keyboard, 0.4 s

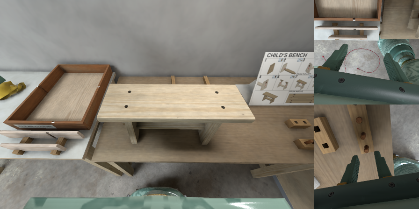R 700 464 188, 0 100 1, -1 1 -100, 33. L -404 167 213, 0 100 2, 97 0 -23, 77. Base. Head 0 52. Camera 1329, 0 79 61, 100 0 0

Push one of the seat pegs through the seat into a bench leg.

R> a2 f23 w1 x6
